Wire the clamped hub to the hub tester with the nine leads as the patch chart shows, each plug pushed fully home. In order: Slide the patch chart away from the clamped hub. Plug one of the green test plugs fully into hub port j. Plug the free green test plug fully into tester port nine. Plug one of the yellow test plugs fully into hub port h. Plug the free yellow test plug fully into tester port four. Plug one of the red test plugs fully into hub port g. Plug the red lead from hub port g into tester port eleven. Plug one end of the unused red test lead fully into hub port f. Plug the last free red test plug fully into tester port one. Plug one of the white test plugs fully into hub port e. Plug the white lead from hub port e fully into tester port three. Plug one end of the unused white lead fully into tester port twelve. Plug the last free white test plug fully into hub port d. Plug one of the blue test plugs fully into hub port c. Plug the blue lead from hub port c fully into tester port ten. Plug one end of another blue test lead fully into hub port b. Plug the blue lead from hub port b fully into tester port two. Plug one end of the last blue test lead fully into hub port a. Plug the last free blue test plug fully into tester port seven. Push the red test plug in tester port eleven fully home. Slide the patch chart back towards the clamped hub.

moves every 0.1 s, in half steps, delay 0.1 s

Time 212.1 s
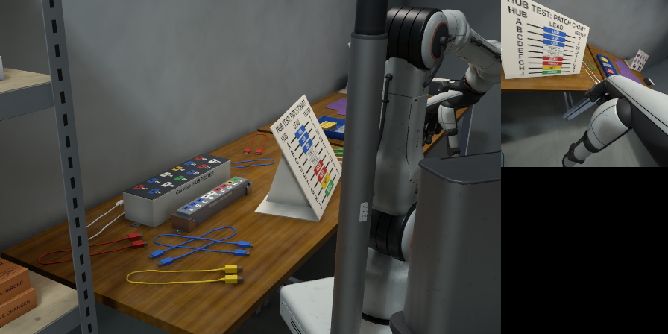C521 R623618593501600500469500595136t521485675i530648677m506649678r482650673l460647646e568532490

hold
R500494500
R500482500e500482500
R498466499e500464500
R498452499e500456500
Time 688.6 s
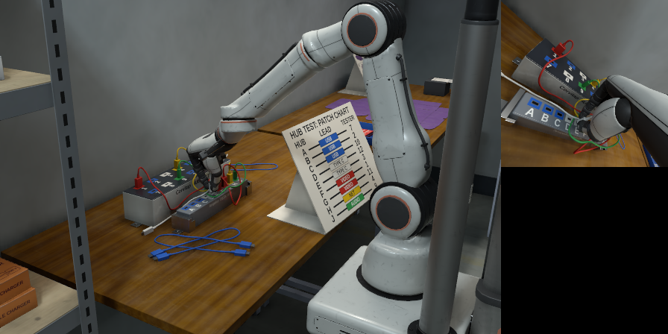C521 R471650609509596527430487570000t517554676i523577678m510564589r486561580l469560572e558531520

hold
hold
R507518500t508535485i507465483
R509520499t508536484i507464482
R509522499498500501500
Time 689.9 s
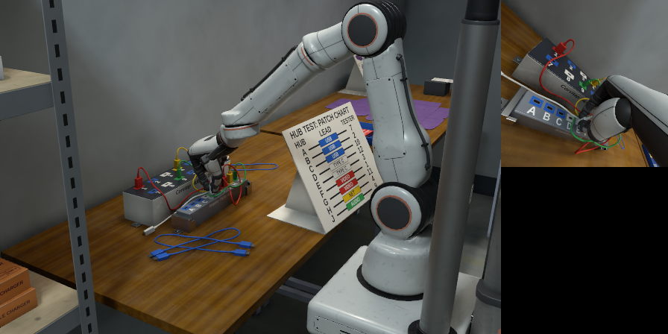C521 R471651608508596529430485570000t516555675i523577678m510564589r486561580l469560572e558531520

hold
hold
hold
hold
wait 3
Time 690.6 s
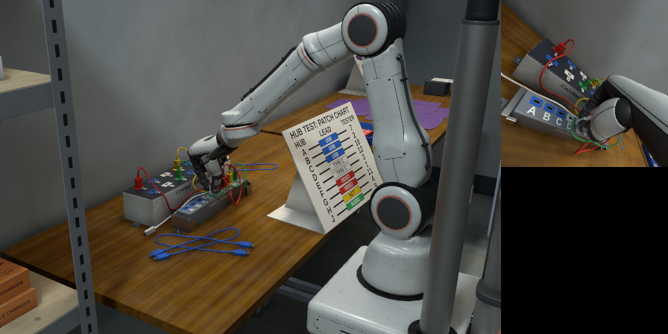C521 R471651608507596529430485570000t516555675i523577678m510564589r486561580l469560572e558531520

hold
hold
hold
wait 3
R506516498t508533487i506466484
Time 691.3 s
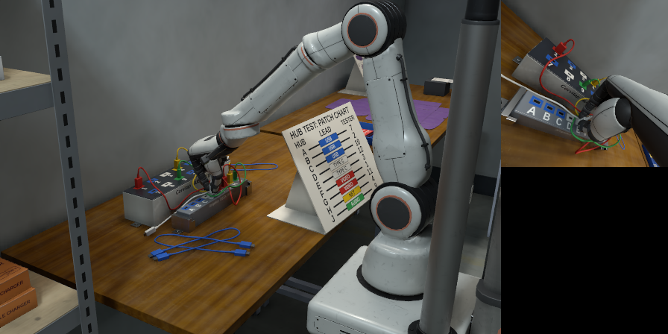C521 R471651608507596529430485570000t516555675i523577678m510564589r486561580l469560572e558531520

R506508498t508528489i505471487
R506502498t507525491i504473489
R504496499t507523492i504475490
R503496498t505521493i501477491
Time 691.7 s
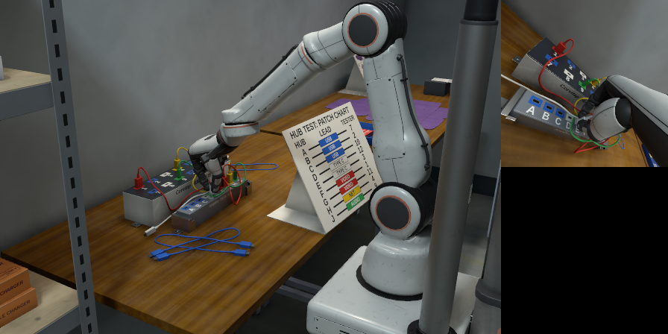C521 R472650609508596528430486570000t520555676i529577679m510564589r486561580l469560572e559531520

Rt503520493i498478491
R502498496i500479491
Rt505520493i503479492
R502498499t505520494i503480493
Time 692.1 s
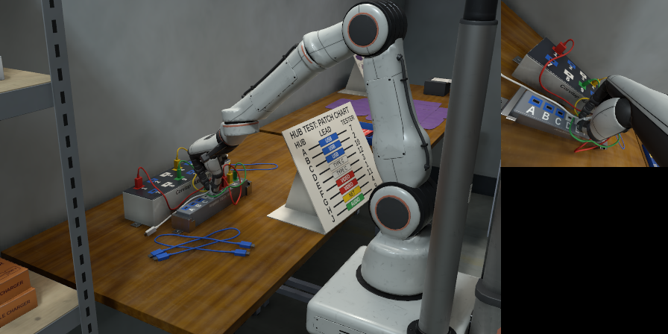C521 R471650608508596528430486570000t518554676i523577678m510564589r486561580l469560572e559531519

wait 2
Rt505521493i503479492
hold
Rt505516495i502484494m500500503r500499502l501499502
R503498498t504505498i500497497m500496506l501497504
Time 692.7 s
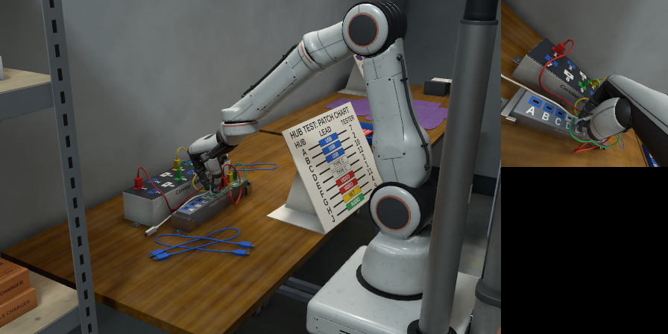C521 R471650608508596528430486570000t518553677i524577679m510564589r486561580l469559573e558531520

Rt503495500i498508499m499499513r500495509l502496508
R503498498t503493500i498509499m499499508r500497511l501498506
Rt503492500i499509500m500500505l500499504
Rt501496500i499505500m500500503r500501505l500500502
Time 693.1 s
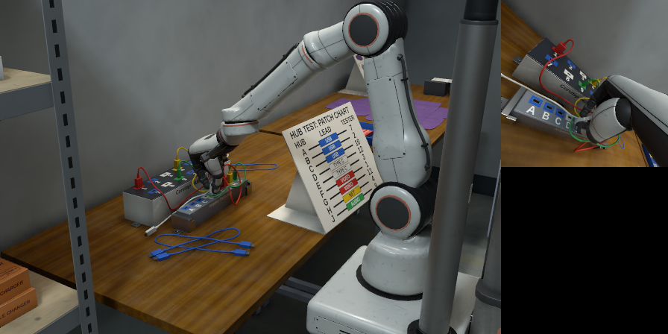C521 R472650608508596528430486570005t521547677i522585677m509562601r486557591l470556580e559531519

Rt500499500i500502501m500500503r500500504l500500502
Rm500500503l501500503
Rm500500503
R503502501l501500502
